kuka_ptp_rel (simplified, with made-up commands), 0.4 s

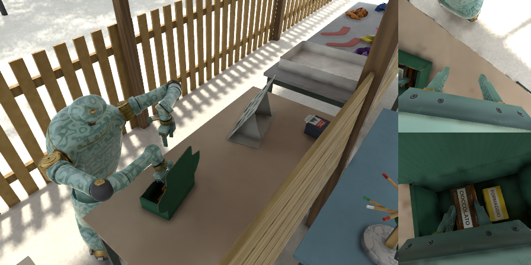R joints 116 7 -95 95 -145 101 59, 598 40 45, 48 1 -88, 1 -100 -1, 42. L joints 130 59 -87 127 -113 123 -140, 442 235 133, 0 0 -100, -21 98 0, 69. Torso joints 127. Base. Camera 1189 -692 1178, -39 66 -65, 87 49 -3

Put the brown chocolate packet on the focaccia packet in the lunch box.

R: PTP_REL {A1 0.21, A2 0.01, A3 -0.04, A4 0.22, A5 -0.05, A6 0.20, A7 0.03}
R: GRIP(56.8)
L: PTP_REL {A1 2.08, A2 -4.18, A3 -0.58, A4 -9.95, A5 -1.69, A6 3.85, A7 6.05}
L: GRIP(64.3)
